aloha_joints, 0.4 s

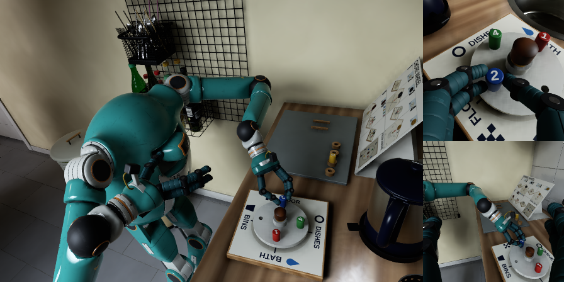R joints 31 56 32 122 130 -72 65, 344 -217 353, 22 97 -7, 98 -22 4, 126, tips 0 -75 146, 12 74 147, -12 74 147. L joints 79 52 -67 120 -141 57 -32, 515 -6 80, 61 -50 -62, -63 -78 1, 16, tips 0 18 145, 12 -15 146, -12 -14 146. Torso joints 472. Base. Camera 686 -606 777, -43 68 -59, 89 44 -15
[1.376, 0.900, -1.169, 2.097, -2.453, 0.990, -0.560, 0.13, 0.000, 0.018, 0.145, 0.012, -0.015, 0.146, -0.012, -0.014, 0.146, 0.540, 0.984, 0.554, 2.134, 2.262, -1.263, 1.141, 1.00, 0.000, -0.075, 0.146, 0.012, 0.074, 0.147, -0.012, 0.074, 0.147, 0.472, 0.000, 0.000, 0.000]

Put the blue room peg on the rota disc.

[1.361, 0.894, -1.175, 2.092, -2.471, 0.984, -0.559, 0.01, 0.000, 0.012, 0.143, 0.012, -0.009, 0.145, -0.012, -0.008, 0.144, 0.540, 0.984, 0.555, 2.134, 2.262, -1.263, 1.142, 1.00, 0.000, -0.075, 0.146, 0.012, 0.074, 0.147, -0.012, 0.074, 0.147, 0.472, 0.000, 0.000, 0.000]
